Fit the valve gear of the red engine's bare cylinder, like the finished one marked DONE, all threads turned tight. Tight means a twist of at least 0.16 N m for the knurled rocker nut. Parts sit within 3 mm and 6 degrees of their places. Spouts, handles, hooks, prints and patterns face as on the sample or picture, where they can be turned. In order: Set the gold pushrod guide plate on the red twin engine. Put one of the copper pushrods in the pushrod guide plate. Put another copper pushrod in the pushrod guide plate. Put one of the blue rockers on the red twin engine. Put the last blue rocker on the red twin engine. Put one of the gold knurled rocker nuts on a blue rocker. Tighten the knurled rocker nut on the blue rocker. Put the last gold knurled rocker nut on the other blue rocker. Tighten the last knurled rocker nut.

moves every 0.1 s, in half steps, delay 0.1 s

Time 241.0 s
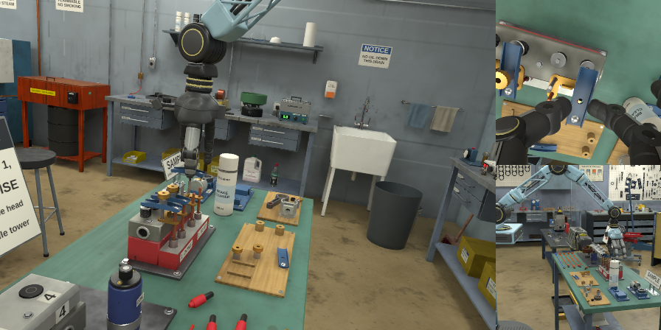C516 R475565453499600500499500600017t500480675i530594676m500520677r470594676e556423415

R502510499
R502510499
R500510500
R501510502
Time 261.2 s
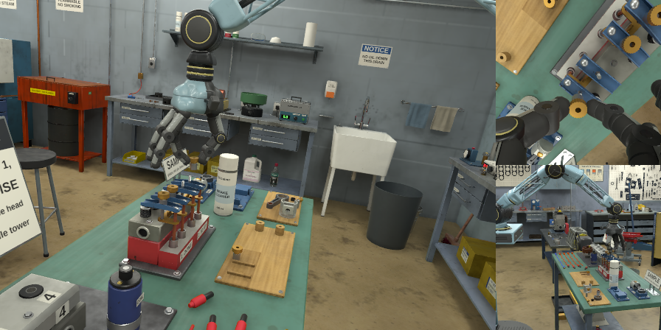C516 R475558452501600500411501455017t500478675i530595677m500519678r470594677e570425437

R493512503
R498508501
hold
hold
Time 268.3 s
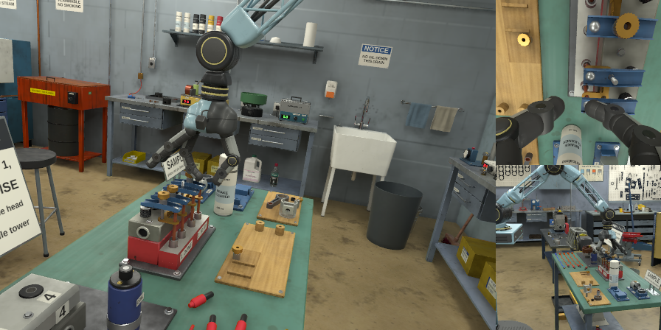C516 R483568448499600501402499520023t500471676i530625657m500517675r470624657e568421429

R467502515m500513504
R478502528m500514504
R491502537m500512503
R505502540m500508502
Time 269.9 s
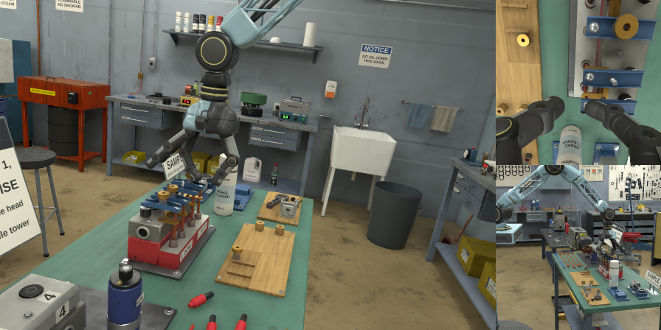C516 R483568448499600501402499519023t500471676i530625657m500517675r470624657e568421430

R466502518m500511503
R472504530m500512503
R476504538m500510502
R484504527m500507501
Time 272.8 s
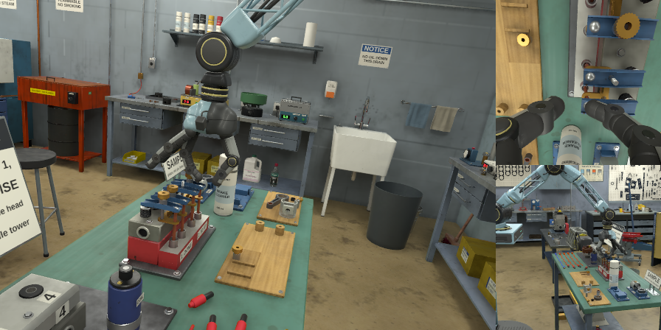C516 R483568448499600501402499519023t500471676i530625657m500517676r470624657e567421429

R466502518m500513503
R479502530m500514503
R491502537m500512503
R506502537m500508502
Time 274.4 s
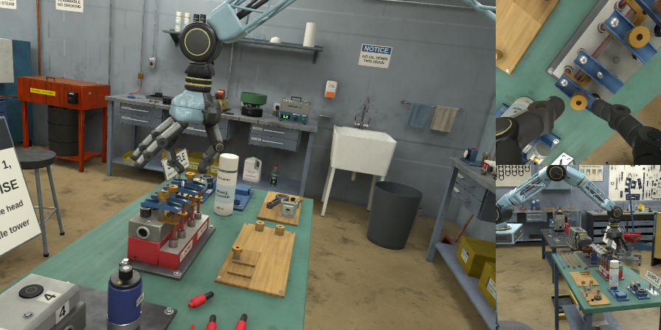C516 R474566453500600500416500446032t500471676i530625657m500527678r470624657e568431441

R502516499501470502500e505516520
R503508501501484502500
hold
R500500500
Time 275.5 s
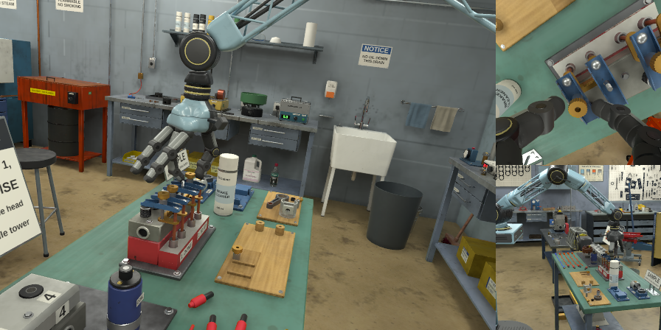C516 R474569453499600500428500430031t500471676i530625657m500526678r470624657e569433443

Rt500505500m500495500
Rt500505500m500495500
Rt500499500m500495500
Rt500501500m500499500
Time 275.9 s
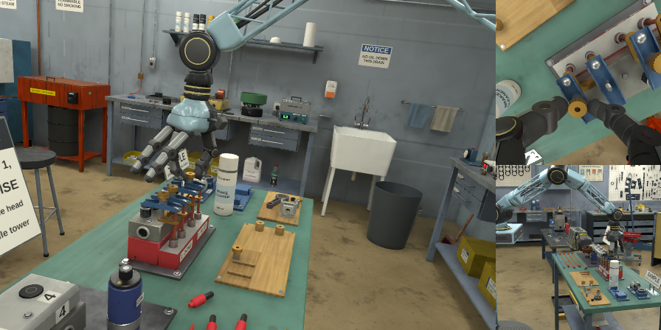C516 R474569453499600500428500430021t500476676i530625657m500520678r470624657e569433443

Rt500512496i500497503m500482493r500497503
Rt500524490i500493506m500467483r500494505
Rt500531485i500493506m500457474r500493506
Ri500492506r500492506
Ri500492506m500457475r500492506
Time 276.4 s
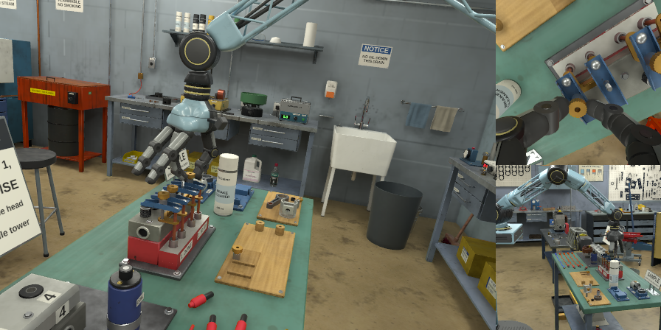C516 R474569453499600500428500430016t500478675i530619662m500518677r470619661e569433443

Ri500492506r500492506
Ri500492505r500492505
Ri500492505r500492505
R500498500500504500500i500492505r500492505
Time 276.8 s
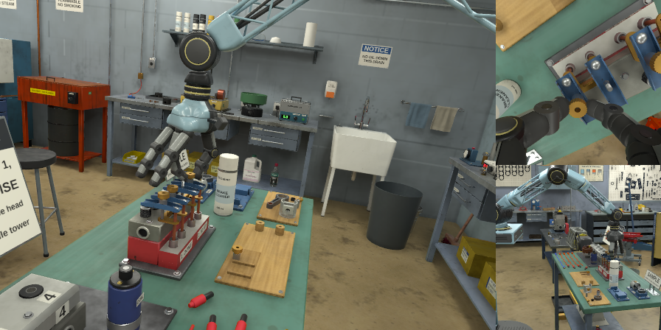C516 R474569453499600500428500430016t500478675i530608669m500518677r470608669e569433443

R500498500500518500500i500492505r500492505
R500498500500534500500i500493504r500492504
R500498500500544500500
R500498500500546500500
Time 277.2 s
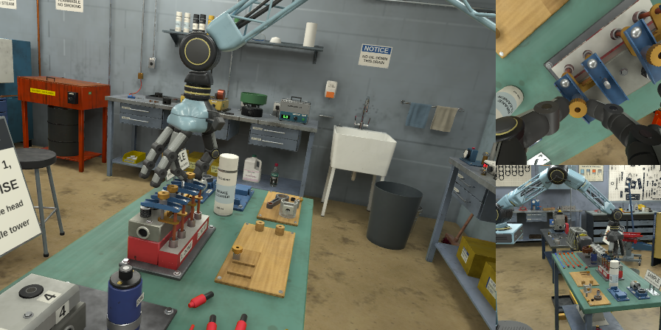C516 R474569453499600500420499440016t500478675i530600674m500517677r470600674e568432442

R500498500500546500500r500497501
R499498498500546500500
R500498500500546500500
R499496498500546500500
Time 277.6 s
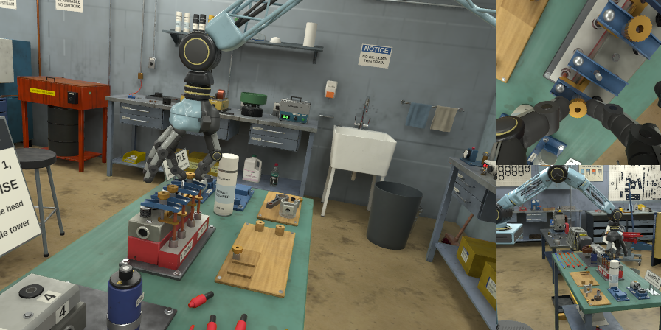C516 R474569453499600500404499471016t500478675i530598675m500517677r470595676e566430438

R499496498500544500500
R500498500500544500500
R501498497500546500500
R501496497500544500500
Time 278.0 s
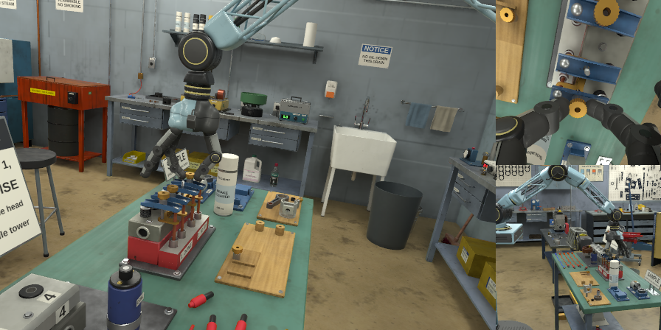C516 R474569453499600500400499508016t500478675i530598675m500517677r470595676e564428433

R499496498500534500500
R499498498500522500500
R500498500500494500500
hold
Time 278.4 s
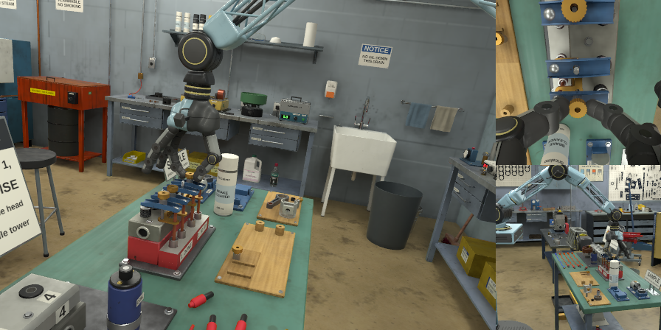C516 R474569453499600500404499528016t500478675i530598675m500517677r470595676e563428431

hold
hold
hold
Rt500521491m500469484
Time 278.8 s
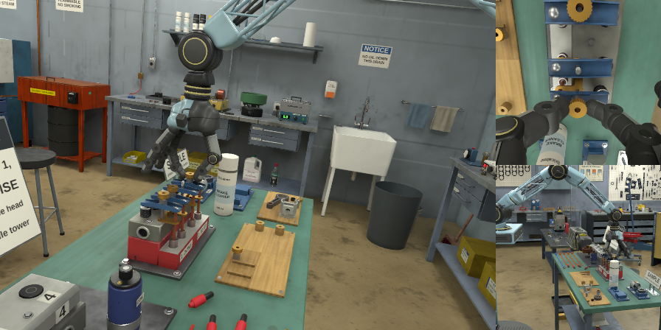C516 R474569453499600500403499523016t500478675i530598675m500518677r470595676e563428431

Rt500506498m500490497
Rt500499500m500500501
Rm500501500
R502500499t500500499
Rt500500499m500500499
Rt500497499m500502499
Rt500496500m500503499
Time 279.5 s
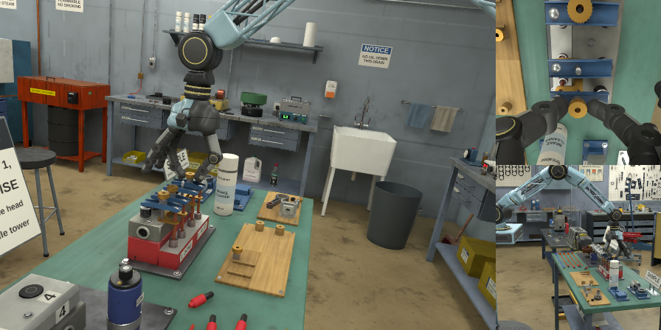C516 R474569453499600500403499523021t500476675i530598675m500520678r470595676e563428431

Rm500503499
R500500500t500499500i500508496m500504500r500509496
Rt500500501i500515491m500503501r500517491
Rt500500501i500515491r500517490
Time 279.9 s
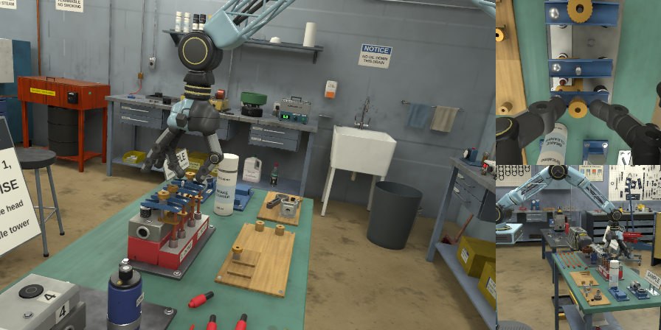C516 R474569453499600500403499523028t500473675i530606671m500525677r470603672e563428431

Rt500499501i500512491r500516489
Ri500510492r500514490
Ri500510492r500511492
hold
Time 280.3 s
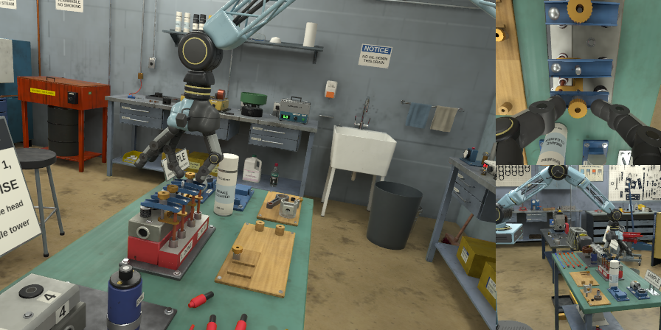C516 R474569453499600500403499523030t500472676i530620661m500526678r470622659e563428431

Ri500504496r500502498
hold
Rr500501499
R500502500
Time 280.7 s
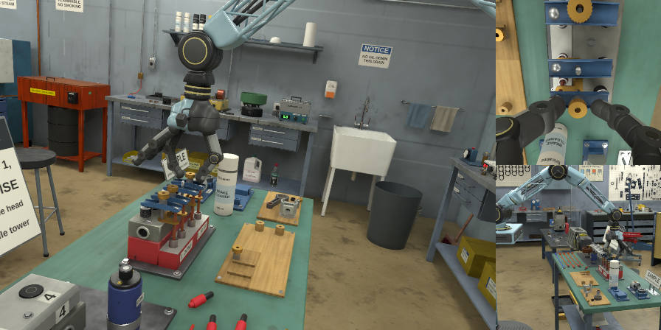C516 R474569453499600500403499523030t500472676i530624657m500526678r470624658e563428431

hold
hold
R500496500
R500488500m500501500
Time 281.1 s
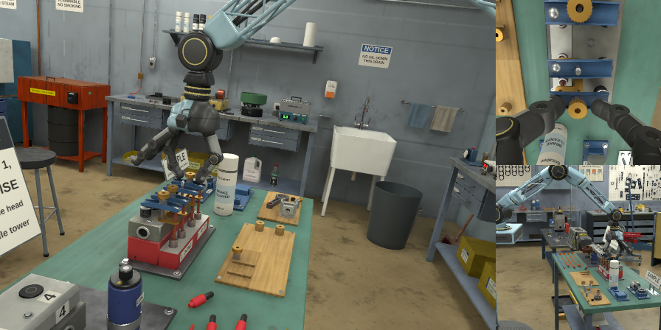C516 R474569453499600500403499523030t500472676i530624657m500526678r470624657e563428431

R502476499
R504458498500498500500
R506442495500494500500
R517438485500484500500
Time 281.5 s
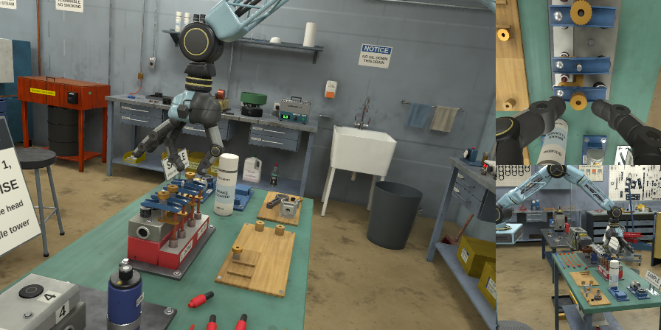C516 R474561453499600500402499521031t500472676i530624657m500526678r470624657e566423430

R528448474500472500500
R540470464500458500500
R552492456501448497500
R559510451501442497500
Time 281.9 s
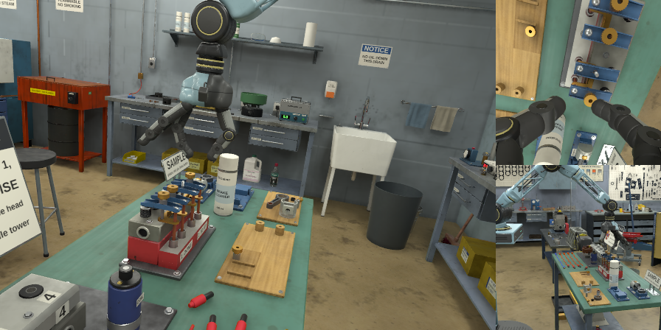C516 R483554446499600501400499492031t500472676i530624657m500526678r470624657e574414428

R562520447499440498500
R562532447499438498500e529488515
R561540450499440498500
R554550455499446498500
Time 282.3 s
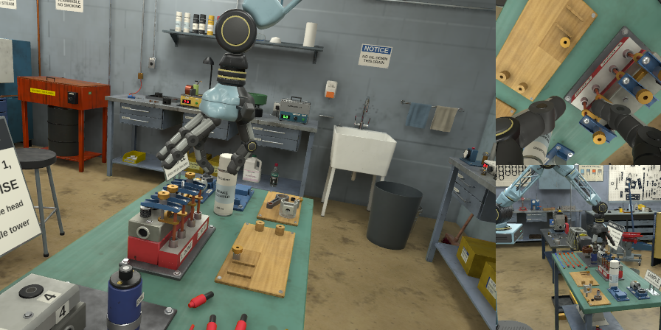C516 R496560435499600501414500449031t500472676i530624657m500526678r470624657e580411430

R546558461499454498500
R536564468499464498500
R529568473500472500500
R522570481500478500500
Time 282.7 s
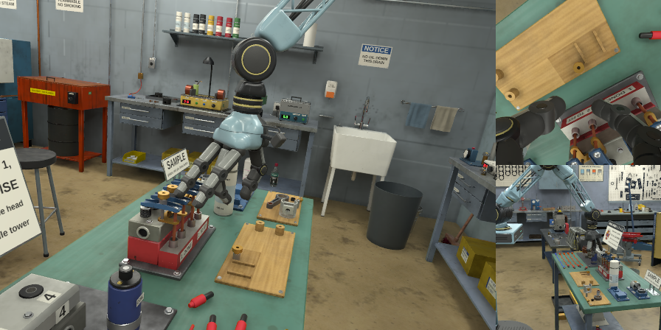C516 R504573428499600501432500426031t500472676i530624657m500526678r470624657e578414432

R516570488500484500500
R510568493500490500500
R506562495500494500500
R504546498
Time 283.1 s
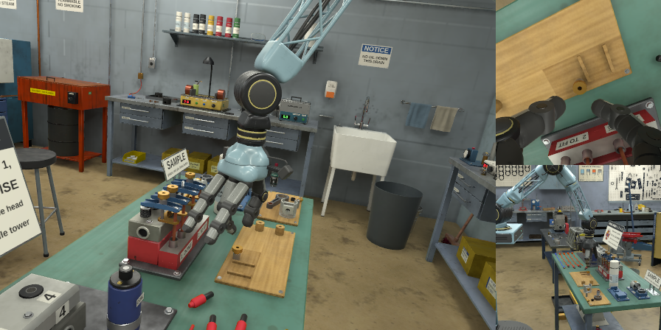C516 R507586426500600500439500421031t500472676i530624657m500526678r470624657e572420434

R502532499
R500514500
hold
hold
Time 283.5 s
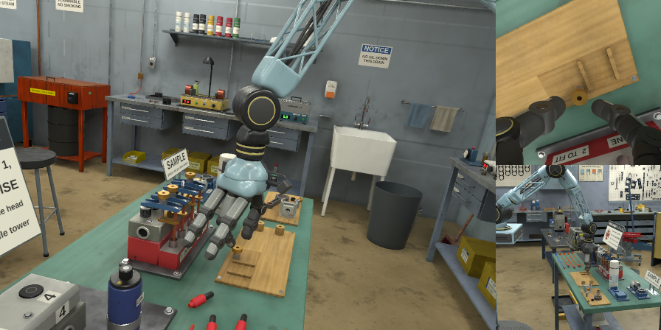C516 R507592426500600500439500421031t500472676i530624657m500526678r470624657e568424434

hold
R499508498
R501516497e490514502
R501526497500498500500e486518504
R499528498e485518500
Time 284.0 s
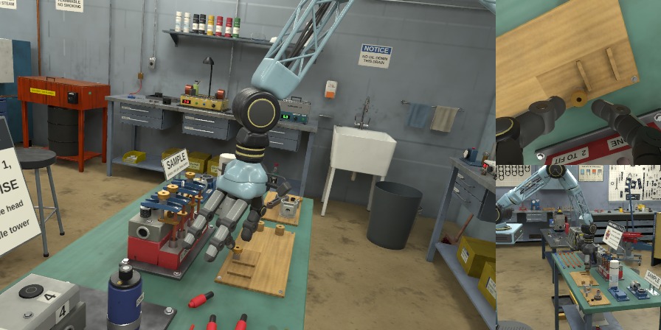C516 R507594425500600500439500420031t500472676i530624657m500526678r470624657e566427434

R499524498e487514500
R499516498e488510499
R500508500e495504498
Re499502498
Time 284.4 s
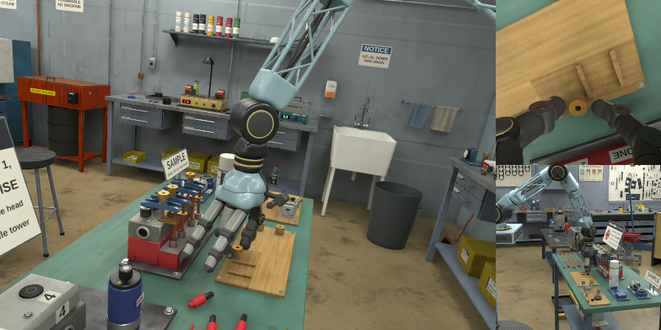C516 R507599425500600500440500420031t500472676i530624657m500526678r470624657e564429434

hold
Rt500502500m500498500
Rt500505500m500495500
hold
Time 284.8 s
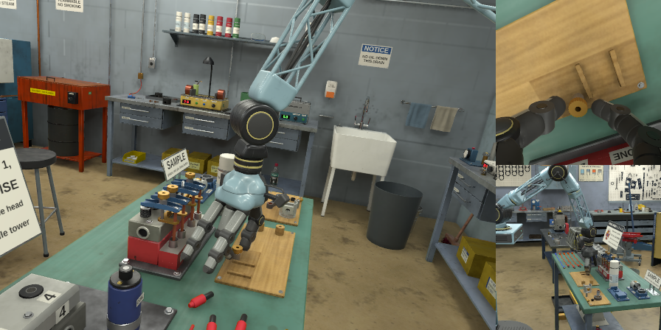C516 R507599425500600500440500420030t500472676i530624657m500526678r470624657e564429434

Rt500505500m500495500
Rt500505500m500495500
Rt500501500m500495500
Rt500504498i500499502m500493497r500499501
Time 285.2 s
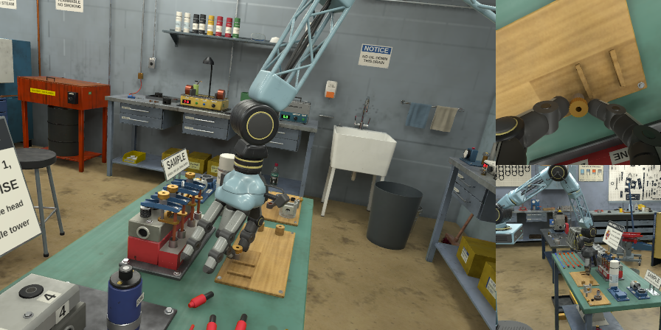C516 R507599425500600500440500420020t500477676i530624657m500521679r470624657e564429434

Rt500509496i500496504m500486494r500494505
Rt500514494i500493506m500480491r500493506
Rt500513495i500493506m500481492r500492506
Rt500513495i500492506r500492506
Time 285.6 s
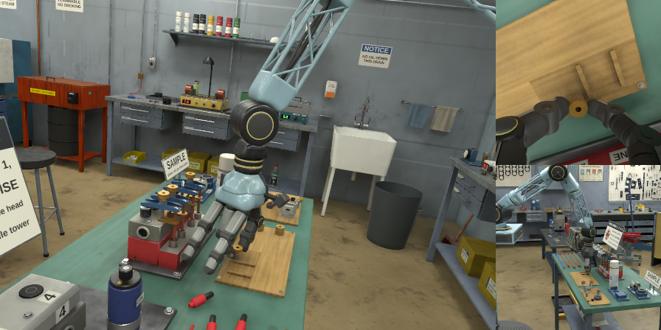C516 R507599425500600500440500420017t500478675i530620661m500519677r470619662e564429434

Ri500492506r500492506
Ri500492506r500492505
R500498500t500513496i500492505r500492505
R500490500i500492505r500492505
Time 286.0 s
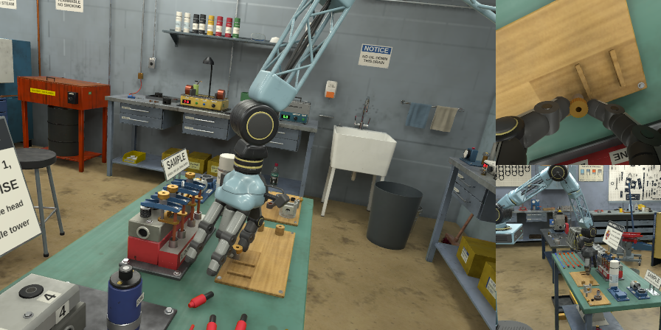C516 R507599425500600500440500420017t500479675i530610668m500519677r470609669e564429434

R502476499i500493504r500492505
R500456500i500493504r500492504
R498442501
R496432502500502500500
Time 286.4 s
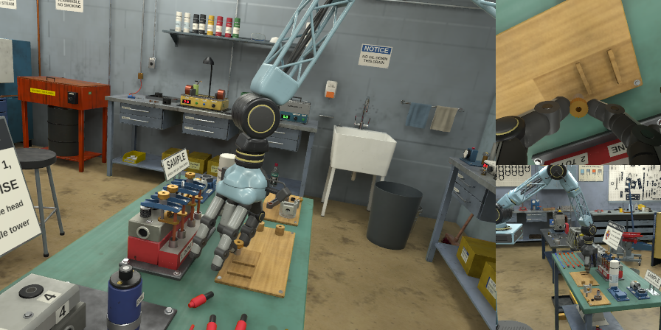C516 R507593425499600500440500420017t500479675i530601674m500519677r470599675e569424433

R495430503500504500500i500497501r500497501e539462499
R488430503500504500500e538464500
R485430507500506500500
R478430510500508500500i500497501
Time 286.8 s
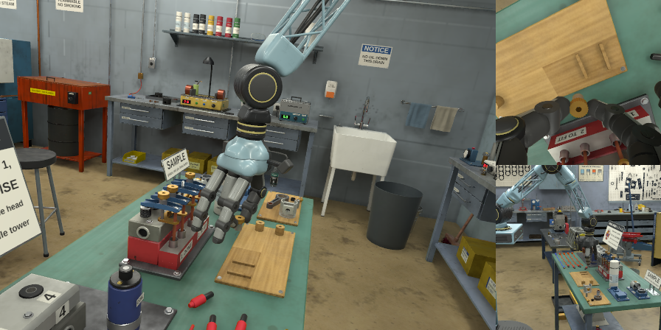C516 R505578426499600501438500421017t500479675i530598675m500519677r470595676e576415433

R471428513500510500500
R460432518499512498500
R449440524499516498500
R436452529500522500500
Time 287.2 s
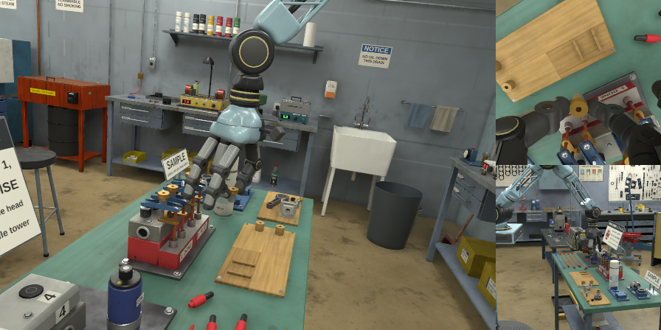C516 R499565429499600501433500426017t500479675i530595676m500519677r470595676e580412431

R427462534500526500500
R421478539500526500500
R419492540500526500500e461542511
R430502535501524502500
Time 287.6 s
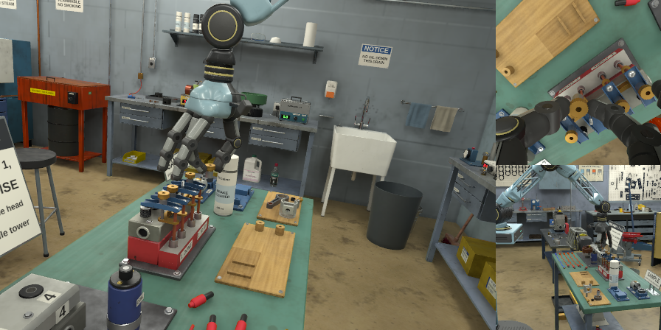C516 R482556437500600501419500441017t500479675i530595676m500519677r470595676e573418432

R445510528501520502500
R466516516501512502500
R484520508
R497512503501502502500
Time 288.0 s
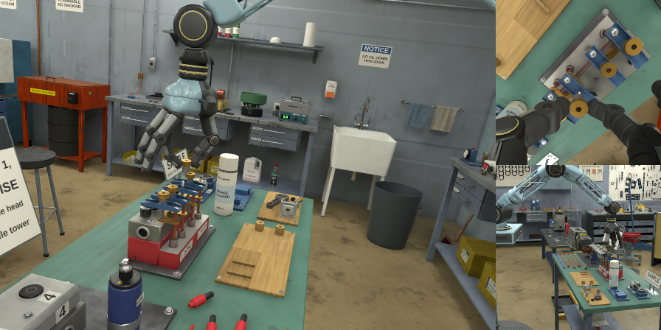C516 R472559441500600500413500451017t500479675i530595676m500519678r470595676e567424433

hold
R500500500
hold
hold
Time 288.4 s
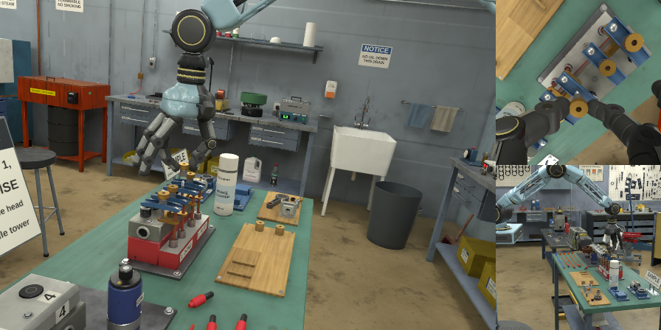C516 R471560442499600501412500452017t500479675i530595676m500519678r470595676e567425433

R501502502
R502506504498500501500
R501510506496500502500
R501510506495500503500
R500510504
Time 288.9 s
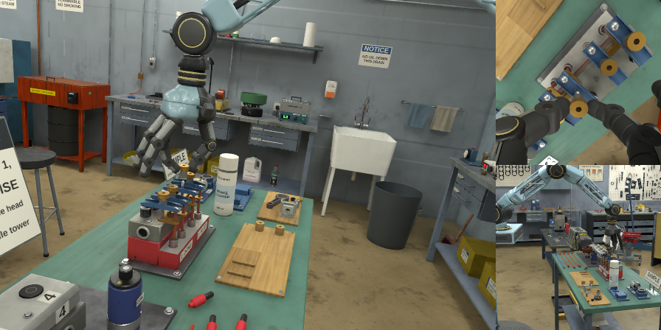C516 R472561442499600500413499452017t500479675i530595676m500519678r470595676e567426434

R501510502
R499510498
R499510498
R500510500
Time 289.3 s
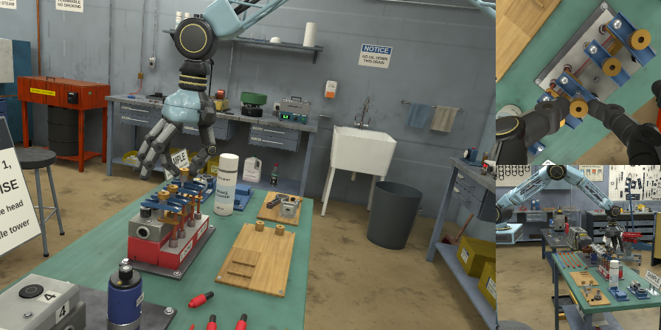C516 R472564443498600498412497452017t500479675i530595676m500519677r470595676e567427436

R500512500
R500512500
R500510500
R501510502
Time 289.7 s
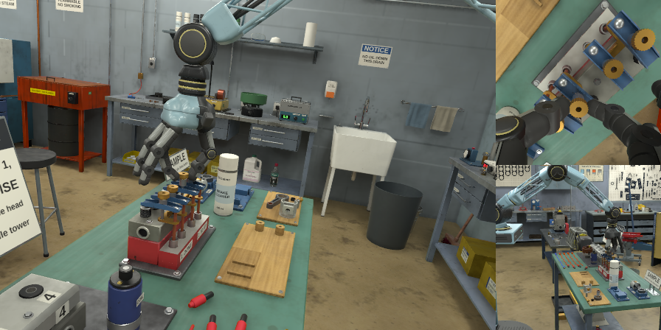C516 R471566443498600498413497452017t500479675i530595676m500519677r470595676e566429436

R500510500
R500506500
hold
R500500500
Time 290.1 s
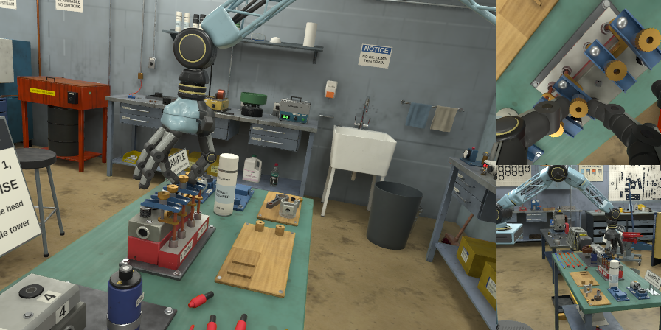C516 R472568443498600498413497452017t500479676i530595676m500519677r470595676e565429436

hold
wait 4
R500500500502536499500
R500500500504574498500
R499500498504590498500
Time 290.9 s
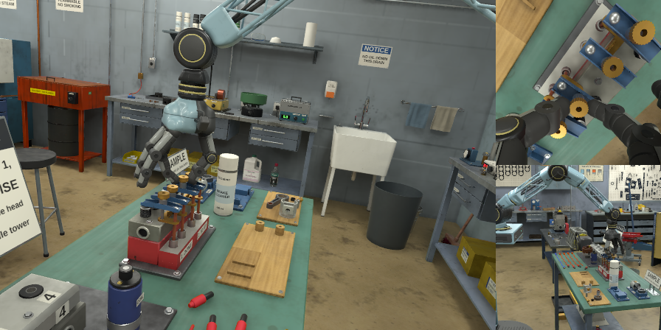C516 R472568443498600500403498476017t500479676i530595676m500519677r470595676e564427432

R498500501502588499500t500510496m500485494
R498500501500558500500t500504498m500494498
R498500501500522500500t500500499m500501500
R500500500500504500500t500500499
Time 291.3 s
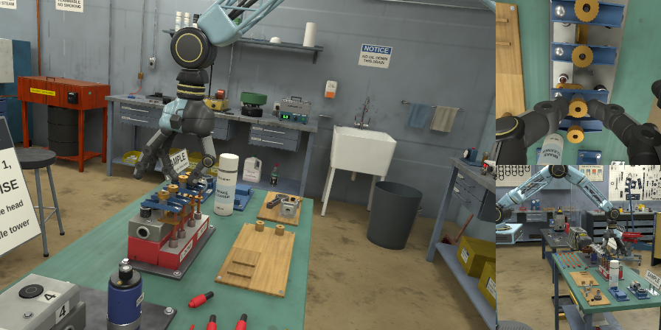C516 R472568443499600501402499518018t500477676i530595676m500519677r470595676e561426426

R500500500t500501500m500501500
Rt500500501m500501500
Rt500498500m500503500
Rt500495500i500508496m500505500r500508496
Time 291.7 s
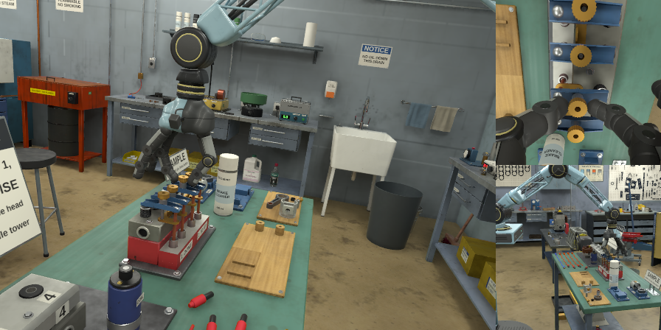C516 R471568443499600501402499519023t500476676i530595676m500522678r470595676e561425425

Rt500494499i500517491m500505500r500517491
Rt500496500i500517490r500517490
Ri500516489r500516489
R508498498i500514490r500514490
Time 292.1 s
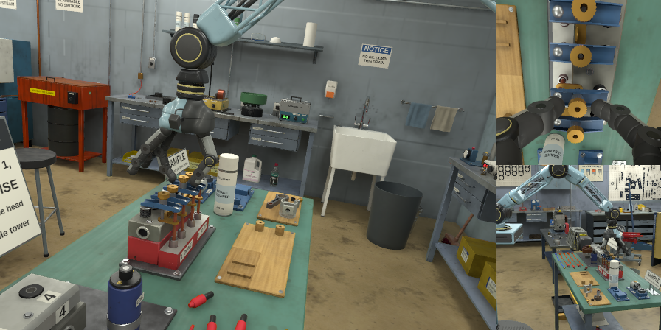C516 R471568443499600501402499519032t500471676i530613666m500526678r470613666e561425425

R515498500i500510492
R519498509i500506495r500506495
R520500519
R524500520
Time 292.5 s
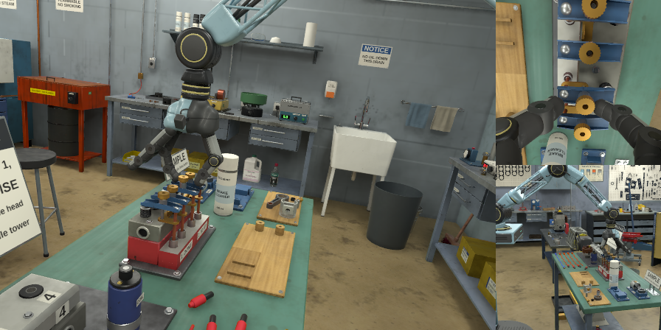C516 R475568444499600501402499519035t500471676i530621660m500529678r470623659e563424426

R532500512i500505496r500503497
R534498497m500497500
R533500485i500502498
R527502472m500495499
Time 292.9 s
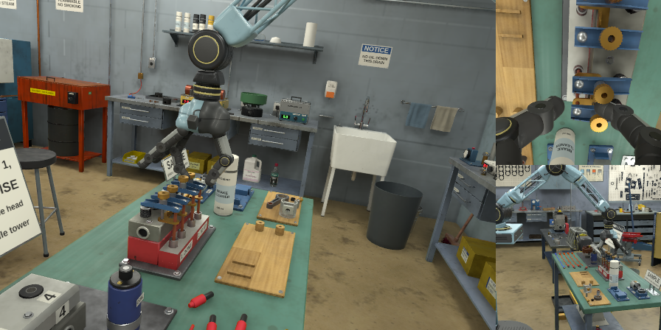C516 R481568445499600501402498519037t500471676i530625657m500531679r470622659e566420427

R516500464m500494499
R498500457m500495499
R479502459
R463504473e481516498
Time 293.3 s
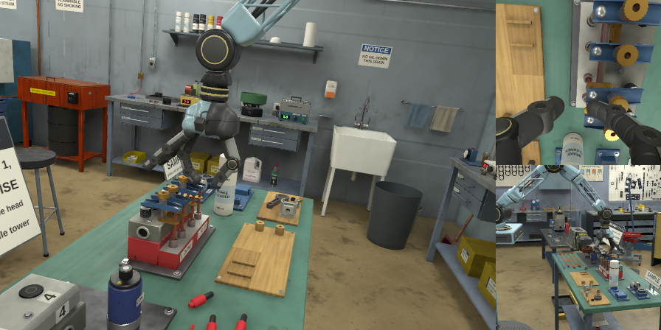C516 R483567439498600501402498520024t500471676i530625657m500518676r470622659e566418423

R459504488m500508503e480524505
R460504505m500512504e481524507
R466504518m500517505e484524508
R477504531m500519505e488522512
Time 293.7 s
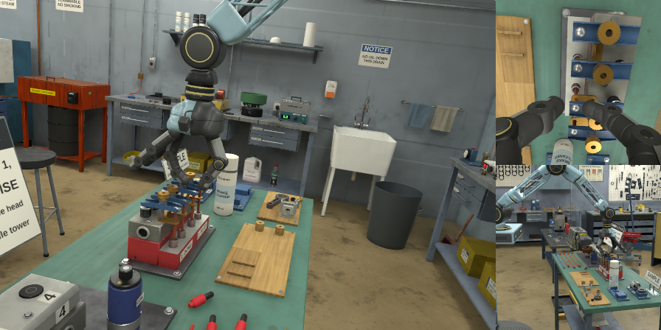C516 R476567437499600501402498518023t500471676i530625657m500517676r470622659e563421423

R490504540m500515503
R502500539m500508501
R513500529m500499500
R521498517m500494499
